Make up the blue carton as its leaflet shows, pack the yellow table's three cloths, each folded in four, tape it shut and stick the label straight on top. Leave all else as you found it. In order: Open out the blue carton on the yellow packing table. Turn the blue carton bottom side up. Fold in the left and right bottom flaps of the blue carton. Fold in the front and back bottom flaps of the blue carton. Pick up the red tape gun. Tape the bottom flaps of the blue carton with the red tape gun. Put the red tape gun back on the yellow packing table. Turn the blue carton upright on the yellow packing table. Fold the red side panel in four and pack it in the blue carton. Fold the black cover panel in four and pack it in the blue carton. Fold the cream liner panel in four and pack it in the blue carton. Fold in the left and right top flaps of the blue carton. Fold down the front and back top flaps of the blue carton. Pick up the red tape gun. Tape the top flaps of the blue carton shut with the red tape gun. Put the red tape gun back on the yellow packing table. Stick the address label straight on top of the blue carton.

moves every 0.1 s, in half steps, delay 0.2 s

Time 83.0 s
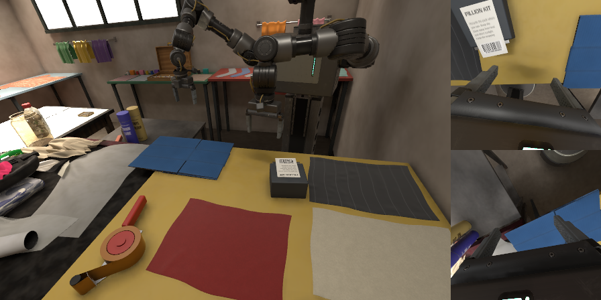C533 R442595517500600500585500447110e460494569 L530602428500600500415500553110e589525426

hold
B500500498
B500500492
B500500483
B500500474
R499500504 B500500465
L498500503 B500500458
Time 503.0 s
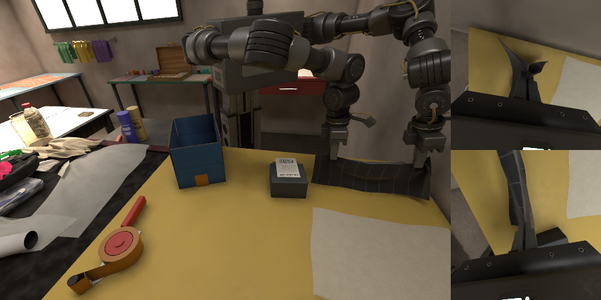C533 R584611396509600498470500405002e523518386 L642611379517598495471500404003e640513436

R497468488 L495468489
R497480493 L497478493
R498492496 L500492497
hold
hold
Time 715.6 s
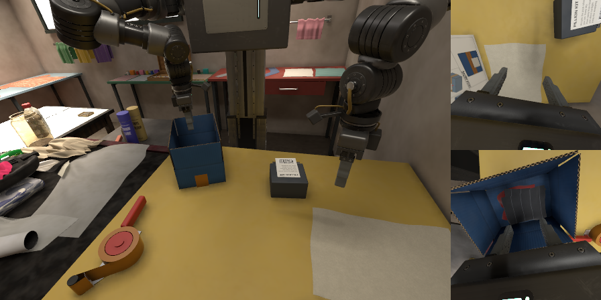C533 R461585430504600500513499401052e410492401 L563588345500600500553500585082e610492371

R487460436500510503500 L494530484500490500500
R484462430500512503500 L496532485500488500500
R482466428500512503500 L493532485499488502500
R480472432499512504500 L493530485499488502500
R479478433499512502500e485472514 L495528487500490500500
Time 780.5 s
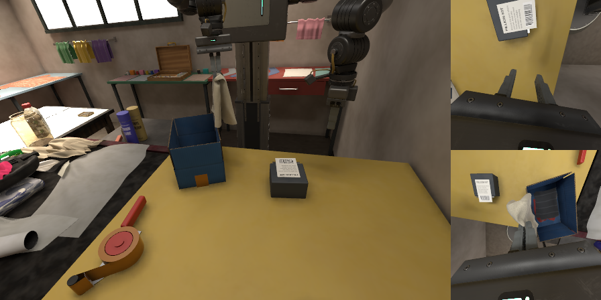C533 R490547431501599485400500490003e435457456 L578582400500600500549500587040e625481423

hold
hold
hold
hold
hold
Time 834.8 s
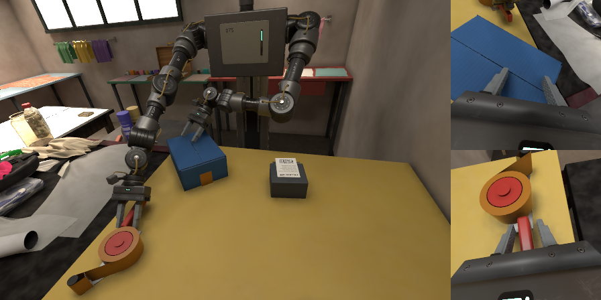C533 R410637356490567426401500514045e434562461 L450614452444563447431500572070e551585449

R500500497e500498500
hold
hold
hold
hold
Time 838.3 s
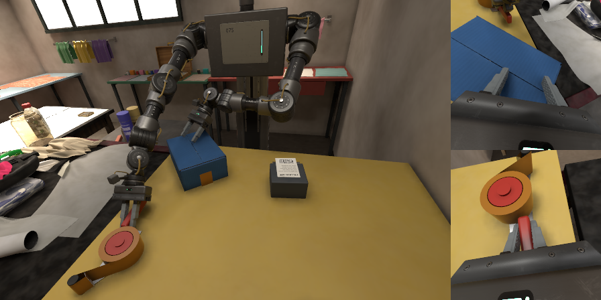C533 R410636356489567427401499514022e430559461 L449614452443562446431500573070e550584447

R504464505507498497500
R505468511508500496500
R504472515509500494500
R506472516508500496500
R504474518510500497500
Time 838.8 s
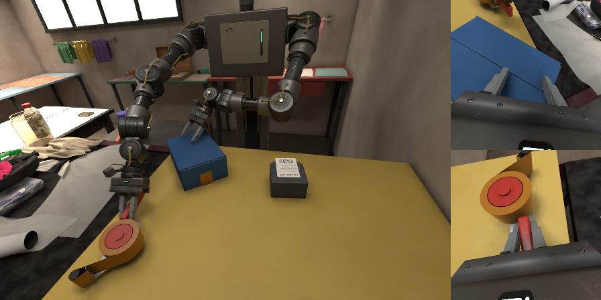C533 R412629359491574433401501513022e420550462 L449614452443562446431500573070e550583447

R507474517511500495500
R506474516509502494500
R507476517508502496500
R504476518510500497500
R507476517511500495500
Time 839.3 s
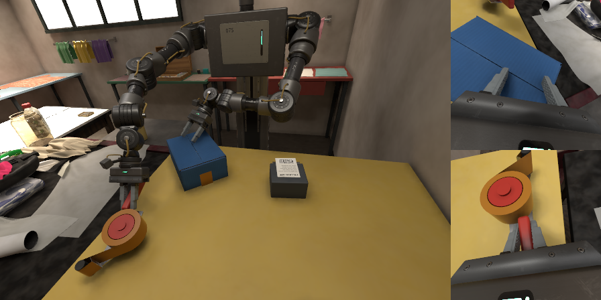C533 R414622364493581441401502515022e415542463 L449614452443562446431500573070e550583447

R505482511
R502492504501500498500
hold
hold
hold
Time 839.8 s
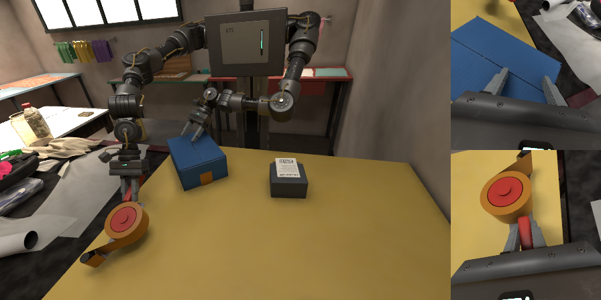C533 R414619367495584446401503514022e413539462 L449614452443562446431500572070e550583447

R502490504499504492500
R506480512500506483500
R507474515502508480500
R507476515502506480500
R507476515504506478500
R505476513502508480500
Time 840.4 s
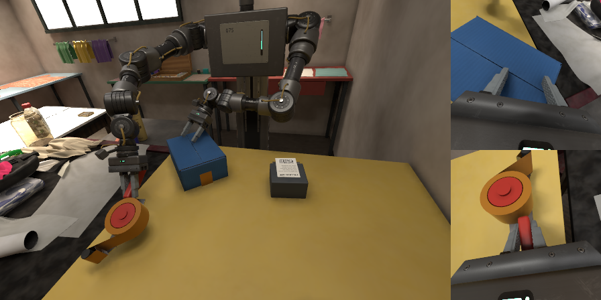C533 R416615370503586448403515519022e409536465 L449614452443562446431500573070e550583447

R505476513502508480500
R507476515502508480500
R507474515504508481500
R507474515505508479500
R508474513504506478500
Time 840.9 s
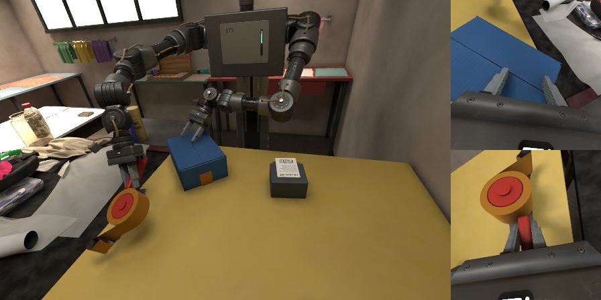C533 R418610374514586451408529526022e404534468 L449614452443562446431500573070e550583447

R508474513502506480500
R505474513502508480500e483502513
R505474513502508480500e486504512 Le505510506
R505476513502508480500
R507478515504508481500 L503518500
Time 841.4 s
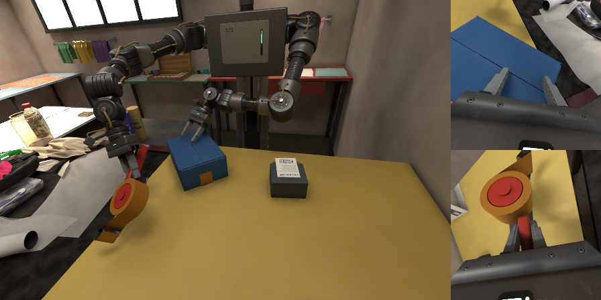C533 R420603378526585454417544534022e401533471 L449614452443562446431500572070e550582447

R508472513504508478500
R508474513504506478500
R507476515504508481500
R508478513507508483500
R509480511508510481500
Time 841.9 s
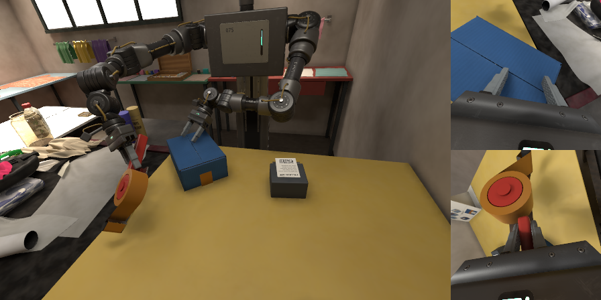C533 R422597382538581456428556541022e397533474 L449614452443562446431500572070e550583447

R509480509507510483500
R509480511507510483500
R509480511506508482500
R508480513507510480500
R509480511508510481500
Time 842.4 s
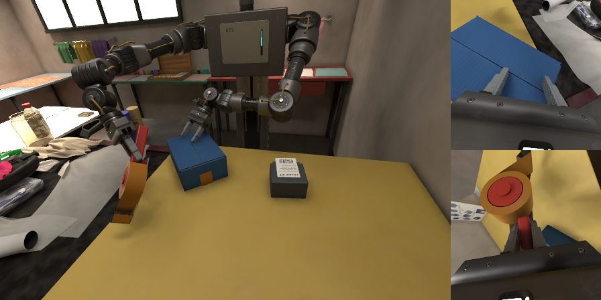C533 R424592385546579459441562552022e395532475 L449614452443562446431500572070e550583447

R509480511507510483500
R509478511507508483500
R508480513507508483500
R509478511508510481500
R509480511508510481500
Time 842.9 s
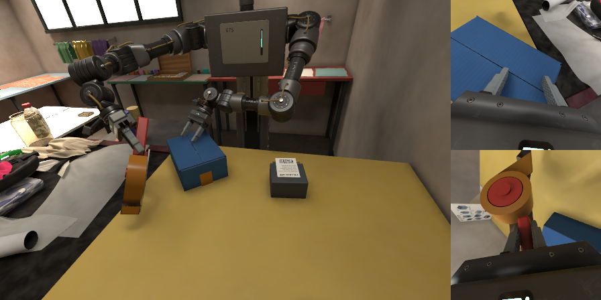C533 R427587389555574461455565562022e393532478 L449614452443562446431500572070e550583447

R509480509506508482500
R504488505503506490500
R502494501
R498498499498500499500
hold
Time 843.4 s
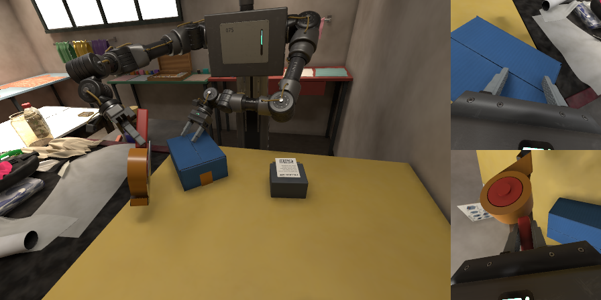C533 R429583392561570462468565569022e391534480 L449614452443562446431500572070e550583447

hold
R503490502503504492500
R507482507506508485500
R511480508507510483500
R515482506507508483500
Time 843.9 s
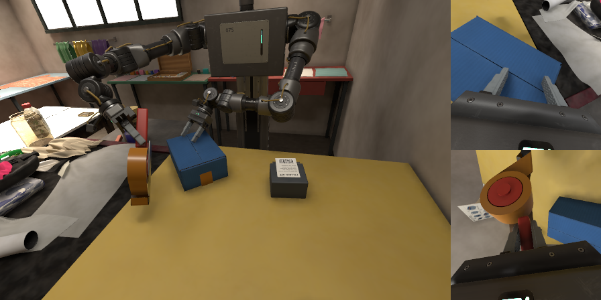C533 R430581392562568462472565571022e391534480 L449614452443562446431500572070e550583447

R526482499511504488500
R532484493516500494500
R541486488517496500500e531456456
R543488484517496500500e538450454
R543488484517496500500e547452452 Le505512506
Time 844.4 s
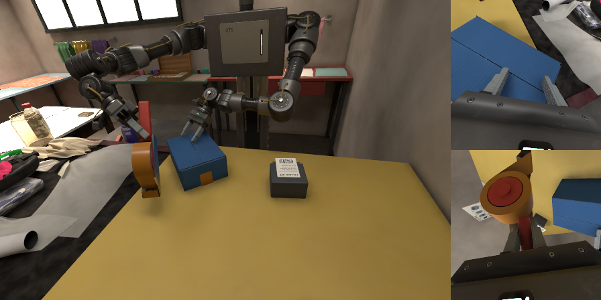C533 R436577393567566467481558579022e395531476 L449614452443562446431500572070e550583447

R542490486517496500500e553458454
R542488486517496500500e561456453 Le504522508
R542486483518496498500e571456450
R542490486518498498500e577462454
R542486483517498500500e583460456 Le505510506
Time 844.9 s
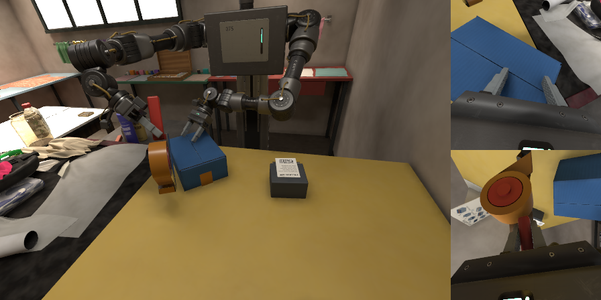C533 R447574390568571483477544587022e410519463 L449614452443562446431500572070e550583447

R542488483517496500500e587468461
R540490485517496500500e589482465
R543486484517496500500e580488471
R544494490517496500500
R543502499516494502500
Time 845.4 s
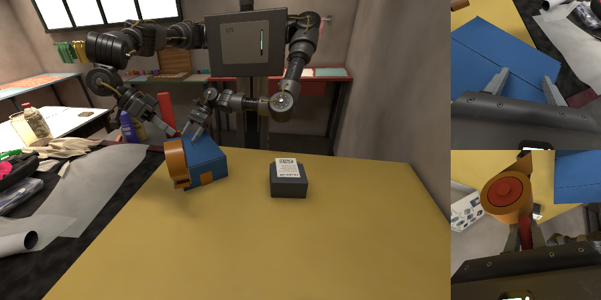C533 R458571386569573497474529592022e432512453 L449614452443562446431500573070e550583447

R539508504515492503500
R540514509514492505500
R542518510512492504500
R542520513512492504500
R541520515515490503500
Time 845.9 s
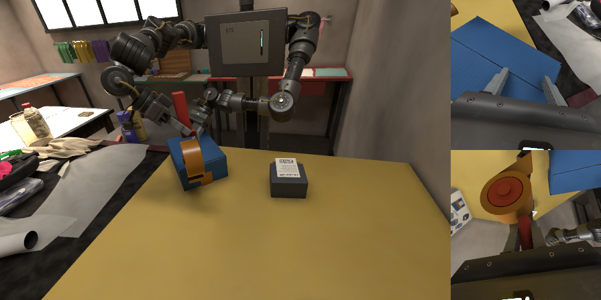C533 R470573387566575512468514594022e444514450 L449614452443562446431500572070e550584447

R537520514513490502500
R531524512512492504500e526520494
R520528510508496503500e512514497
R511530508503498500500e501512498
R501532506e492512501
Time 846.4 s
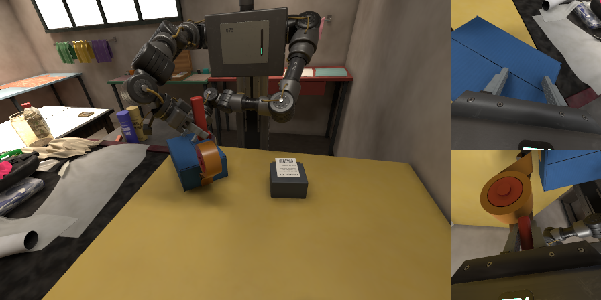C533 R480579391561575525460501592022e452519448 L449614452443562446431500572070e550584448

R495532507e490512500
R493520503e494508501
Re497502500
hold
hold
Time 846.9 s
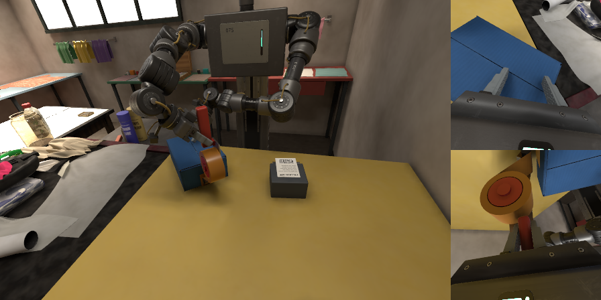C533 R480585393561575526460501592022e450521448 L449614452443562446431500572070e550583447

R498500499
R498500499
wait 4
R496498502
R494498508
R492498511
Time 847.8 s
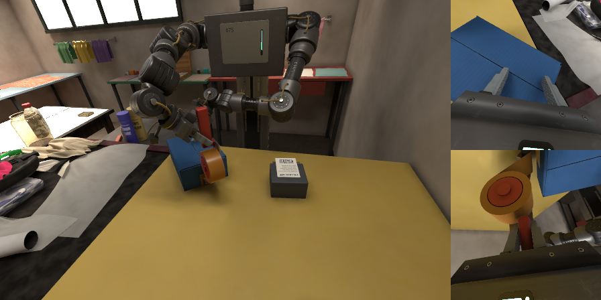C533 R480586393561575526460501592022e450521448 L449614452443562446431500573070e550583447

R490498510
R491498509
R493500510
R494500508
R493498507
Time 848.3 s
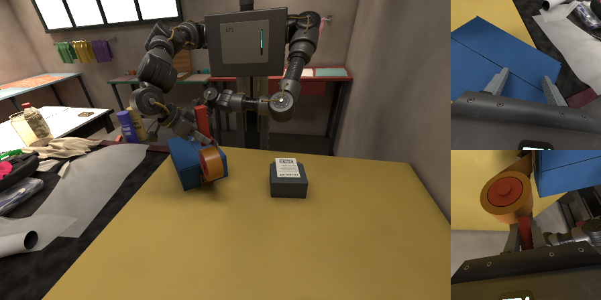C533 R479585396561575526460501592022e446517449 L449614452443562446431500572070e550583447

R494498505
R494498505
hold
R498498503503500500500
R499500502
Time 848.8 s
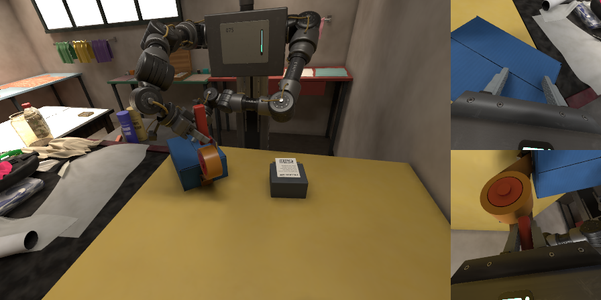C533 R478585398562574525460502592022e442516450 L449614452443562446431500572070e550583447

hold
hold
R497498505
R495498507
R494498508
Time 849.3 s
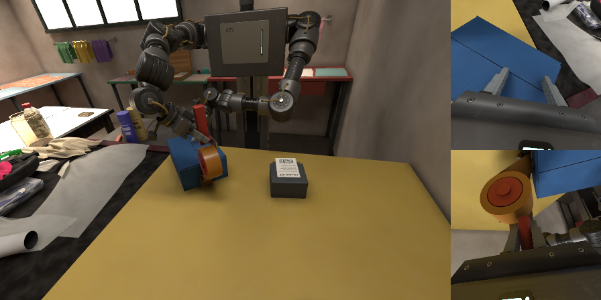C533 R478586398562574525460502592022e442516450 L449614452443562446431500573070e550583447

R493500510
hold
hold
hold
R497496508
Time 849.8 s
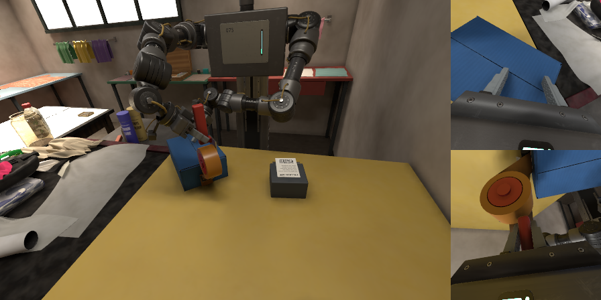C533 R477585399562574524460504592022e440515450 L449614452443562446431500572070e550583447

R496492509
R496486509
R494484508
R495482507
R497480508
R497480508
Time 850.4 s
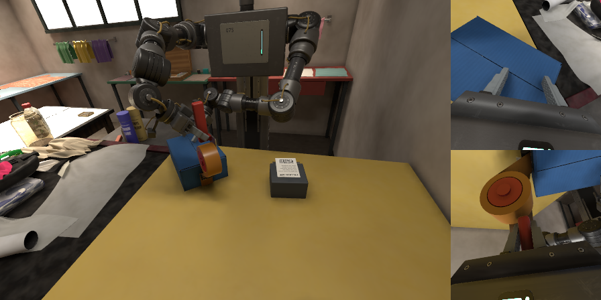C533 R477583399562574524460504592022e438513451 L449614452443562446431500572070e550583447

R495478507
R495480507
R497482508
R497482508
R494482508
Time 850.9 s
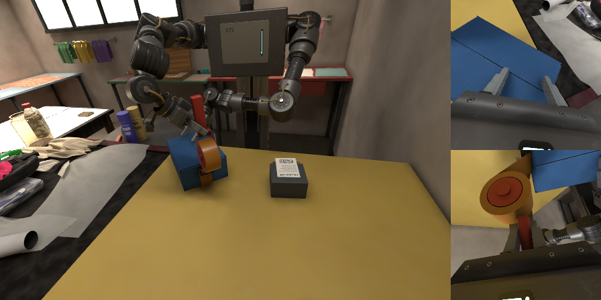C533 R477578399562574524460504592022e438510451 L449614452443562446431500572070e550583447

R495482507
R497484508
R497488508
hold
hold
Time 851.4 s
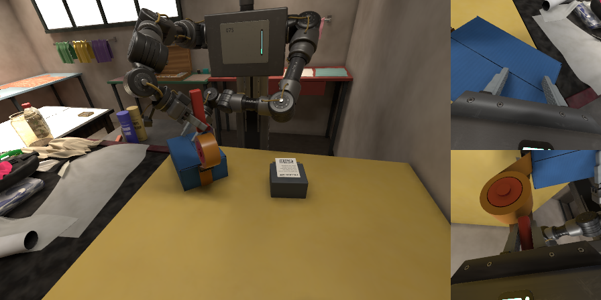C533 R477573399562574524460504592022e438507452 L449614452443562446431500572070e550583447

hold
R497498508
R496494509
R496490509
R496490509
R495492511
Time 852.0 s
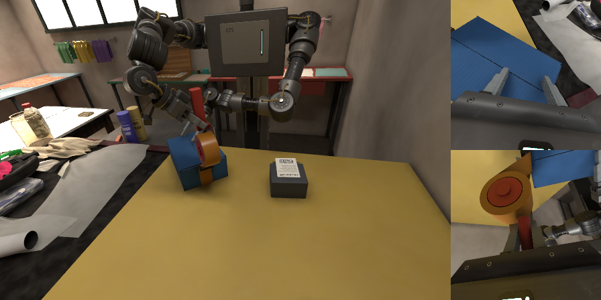C533 R477573399562574524460504592022e437506452 L449614452443562446431500573070e550583447

R492494514506500502500
R491496516
R491498516504500501500
R492502514
R494504515503498502500
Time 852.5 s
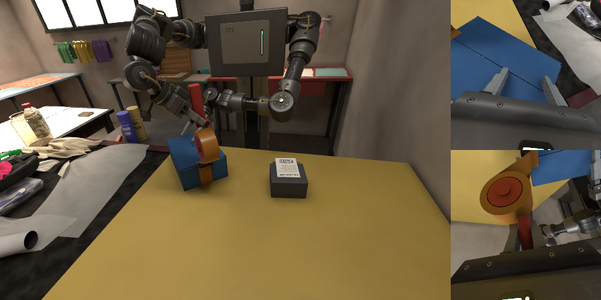C533 R476570401563574523460505592022e434504453 L449614452443562446431500572070e550583447

R492504514504500501500
R491504516504500501500
R491504516
R491504516506500502500
R493504517
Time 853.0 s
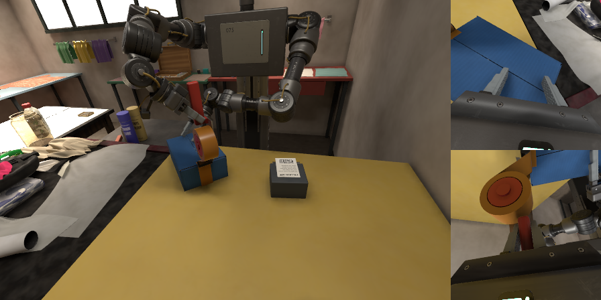C533 R476570403563574521460508591022e429504455 L449614452443562446431500572070e550583447

R492504519506500502500
R490504520
R489506519
R492506519509502504500
R490508520509502504500
